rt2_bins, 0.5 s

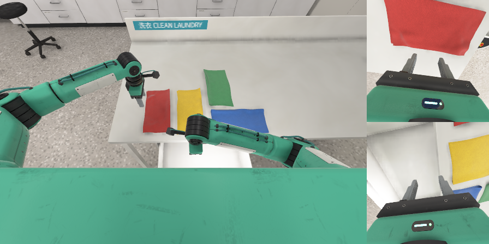R 364 -45 865, 13 -1 -99, 99 2 13, 57. L 594 205 890, 0 0 -100, -100 -3 0, 58. Base. Head 0 60. Camera 122 1 1492, 50 0 -87, 0 -100 0

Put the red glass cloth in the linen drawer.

0 184 157 132 128 140 128 116 127 128 126 129 128 127 120 128 128 128 128 128
